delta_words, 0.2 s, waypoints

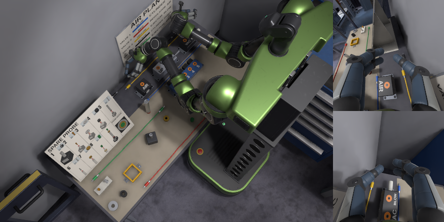R 101 1659 1223, 59 50 63, 80 -33 -50, 20, tips 0 -19 145, 12 18 147, -12 18 147. L -239 1660 837, -55 50 -67, -60 32 73, 20, tips 0 19 145, 12 -18 147, -12 -18 147. Base. Camera 1862, -2 94 35, 100 2 0

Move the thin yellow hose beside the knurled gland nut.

R down 63 tipaway 0 close 1i500500500m500500500 L down 63 tipaway 0 open 1t500500501i500500500m500500500 B500500500
